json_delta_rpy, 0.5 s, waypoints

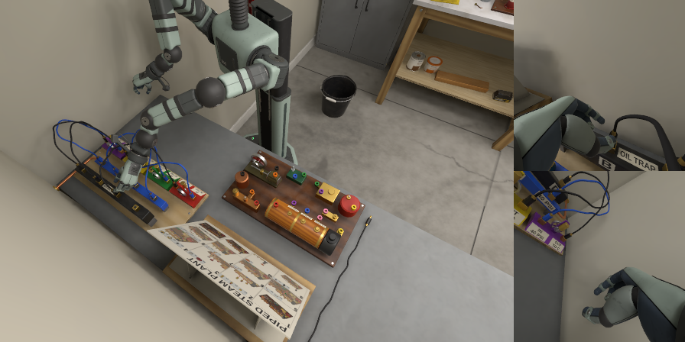R 464 -218 157, 14 -33 -93, 89 -37 26, 14, tips 12 21 105, 13 58 105, 6 36 62, -8 34 56. L 752 168 177, 70 -36 -62, -45 -89 1, 14, tips 13 -21 104, 13 -58 105, 5 -37 62, -8 -34 56. Base. Camera 620 849 994, -29 -43 -86, -78 63 -5

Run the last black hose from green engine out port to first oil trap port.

{"right": {"position": {"x": -0.2, "y": 0.1, "z": 0.0}, "thumb": {"thumb_x": 0.0, "thumb_y": 0.1, "thumb_z": 0.0}, "index": {"index_x": 0.0, "index_y": 0.3, "index_z": 0.0}, "middle": {"middle_x": -0.1, "middle_y": 0.8, "middle_z": -0.4}, "ring": {"ring_x": 0.0, "ring_y": -0.5, "ring_z": -0.1}}, "left": {"position": {"x": -73.3, "y": 13.4, "z": 147.9}, "rotation": {"roll": 0.0, "pitch": 0.1, "yaw": 0.0}, "thumb": {"thumb_x": 0.1, "thumb_y": 0.1, "thumb_z": 0.0}, "index": {"index_x": 0.1, "index_y": -0.4, "index_z": 0.0}, "middle": {"middle_x": 0.0, "middle_y": -0.3, "middle_z": 0.2}, "ring": {"ring_x": 0.0, "ring_y": 0.0, "ring_z": 0.1}}, "base": {"forward": 0.1, "left": -0.1, "turn_left": 0.0}}
